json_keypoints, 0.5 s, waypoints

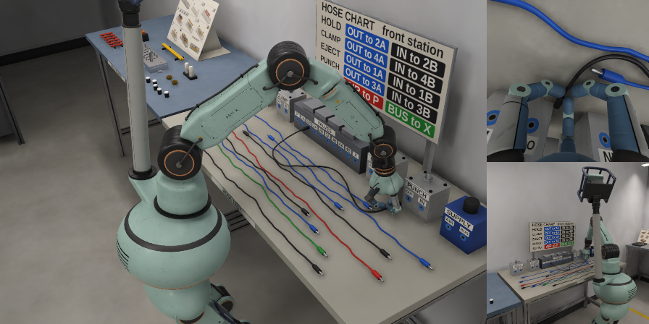R 514 -261 2, 18 -2 -98, 20 98 2, 11, tips 0 -13 133, 12 7 132, -11 7 133. Base. Camera -385 -1133 1004, 36 75 -56, 88 -48 -7
{"arm": {"points": [491.8, -258.6, 119.5, 510.9, -275.8, 1.3, 517.2, -245.4, 2.0], "thumb": [0.0, -13.2, 132.6], "index": [11.7, 7.0, 132.4], "middle": [-11.5, 7.5, 132.5]}, "base": [0.0, 0.0, 0.000]}

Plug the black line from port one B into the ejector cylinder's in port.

{"arm": {"points": [491.0, -260.9, 117.6, 512.2, -272.9, -0.3, 516.1, -253.2, 0.1], "thumb": [0.0, -10.3, 132.6], "index": [5.2, 3.2, 132.3], "middle": [-4.5, 2.4, 132.5]}, "base": [0.4, 0.0, -0.001]}
